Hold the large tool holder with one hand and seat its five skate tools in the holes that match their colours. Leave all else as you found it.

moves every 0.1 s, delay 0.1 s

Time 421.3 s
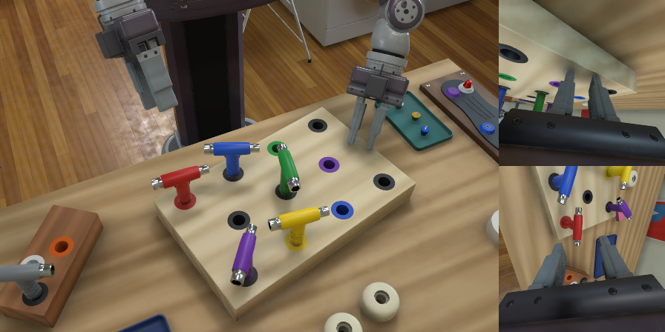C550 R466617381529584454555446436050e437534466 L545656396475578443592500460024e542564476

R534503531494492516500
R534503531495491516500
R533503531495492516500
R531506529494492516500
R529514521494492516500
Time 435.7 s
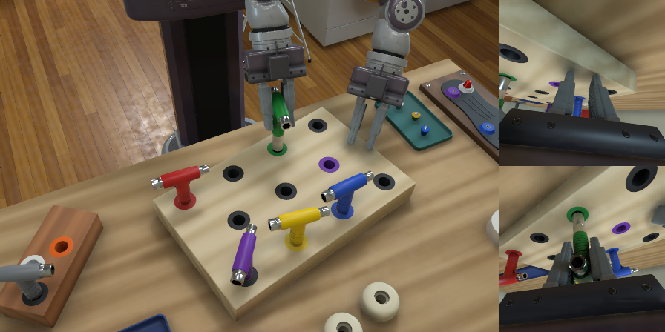C550 R510645395511587451598500521026e467549461 L545656396475578443592500460024e541564476

hold
R500499501
hold
R499500501
R499505501
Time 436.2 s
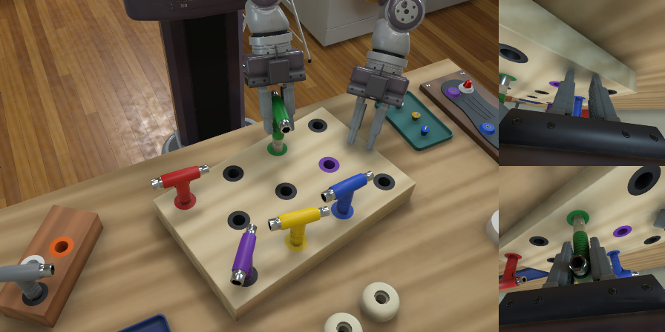C550 R510647395511587451598500521026e468549460 L545656396475578443592500460024e541564476

R499511501
R500515501
R500515501
R500510501
R499505501500500500524
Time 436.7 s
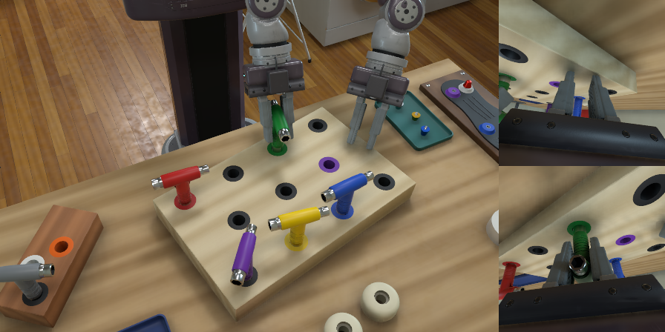C550 R510653395510587451598500521026e469553459 L545656396475578443592500460024e541564476

hold
hold
R500500500
hold
hold
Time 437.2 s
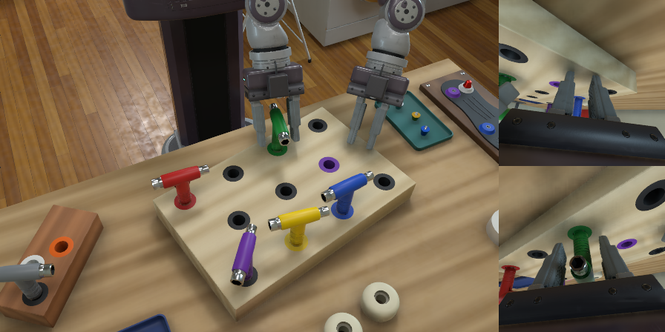C550 R510654395510587451598500521050e470554458 L545656396475578443592500460024e541564476

R499500501
hold
hold
R499489501
R499476501
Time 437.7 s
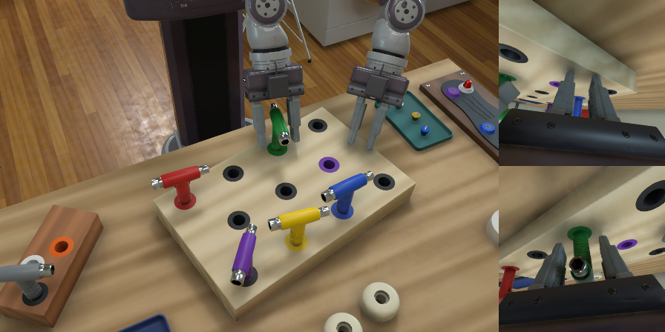C550 R509655395510587451598500521050e470554458 L545656396475578443592500460024e541564476

R499462500
R498455497500501499500
R494460485500503496500
R490471470501506493500
R486485458501509491500
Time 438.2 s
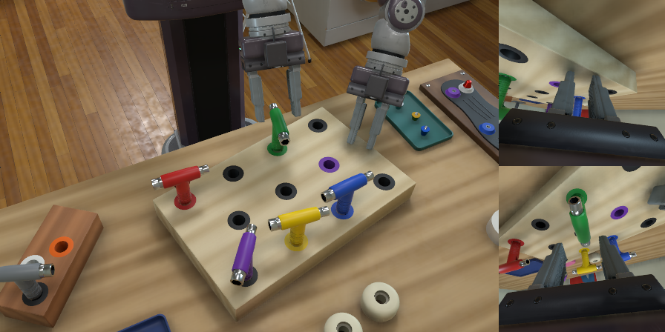C550 R508636391513586451598496518050e464545462 L545656396475578443592500460024e541564476

R485493452500510489500
R484497450500511488500
R483498450500511488500
R483499451500511488500
R484499451499511487500
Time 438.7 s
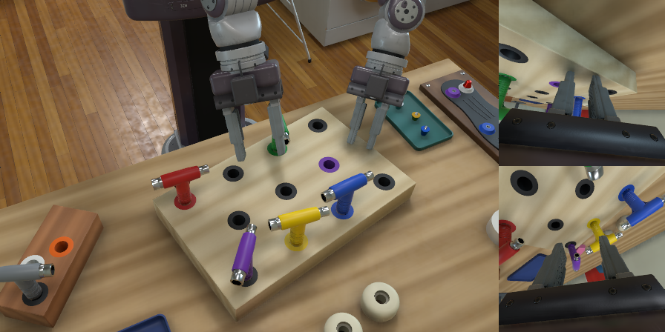C550 R501633366520584450597476500050e459550450 L545656396475578443592500460024e541564476

R484499450499511487500
R484501451499511488500
R487505460500509491500
R492508469499506493500
R497511481499504495500
